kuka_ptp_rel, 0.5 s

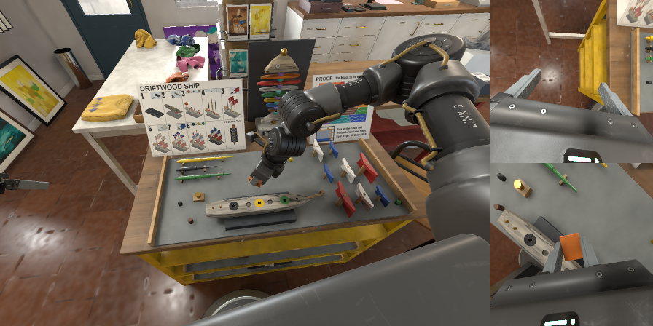R joints 98 33 -113 124 -56 -18 -50, 478 -152 929, 25 24 -94, 72 -70 1, 33. L joints 115 71 -123 98 -50 3 -81, 569 498 1004, 47 -17 -87, -34 -94 0, 110. Torso joints 756. Base. Camera 125 -20 1447, 62 -16 -76, -26 -97 0

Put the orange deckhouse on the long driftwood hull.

R: PTP_REL {A1 -1.20, A2 -14.45, A3 2.49, A4 -5.24, A5 3.29, A6 6.62, A7 -17.27}
R: GRIP(0.0)
L: PTP_REL {A1 0.17, A2 -0.03, A3 0.05, A4 0.08, A5 -0.21, A6 0.00, A7 0.10}
SET_torso({t1 -1.1})
